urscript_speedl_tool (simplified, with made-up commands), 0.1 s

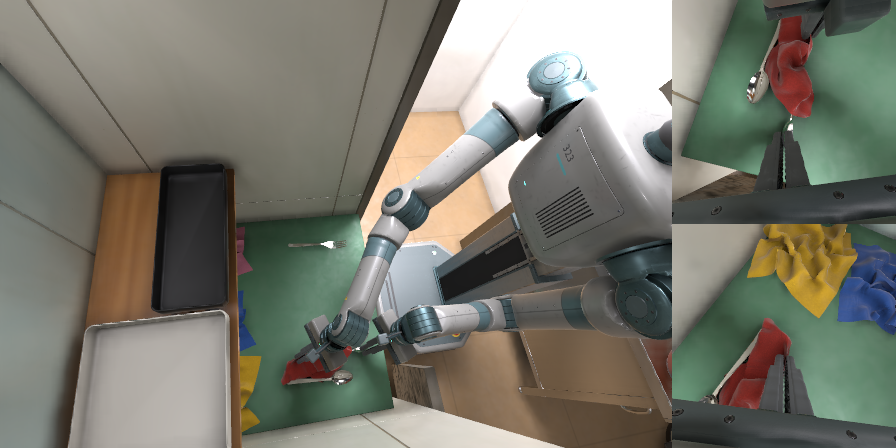R 19 1018 28, -42 88 -22, -47 0 88, 4. L 210 1026 51, -36 91 -19, -47 0 88, 5. Base. Camera 1850, 11 91 40, 99 -12 0

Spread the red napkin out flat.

right: speedl(in_tool([0.019, 0.006, -0.021, -0.04, 0.06, 0.05]), a=5)
right: rq_move(244)
left: speedl(in_tool([0.000, 0.000, 0.000, 0.00, 0.00, 0.00]), a=5)
left: rq_move(253)
set_base([0.000, 0.000, 0.00])
